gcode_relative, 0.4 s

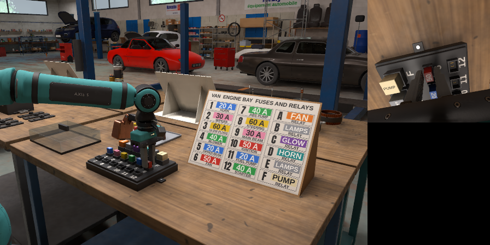R 469 -250 63, 0 0 -100, -100 -3 0, 22. Base. Camera -164 -961 483, 72 63 -28, 65 -76 -1

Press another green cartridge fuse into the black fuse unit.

G91 G1 X18.1 Y16.4 Z34.3 A0.0 B0.0 C-1.5 S28.2
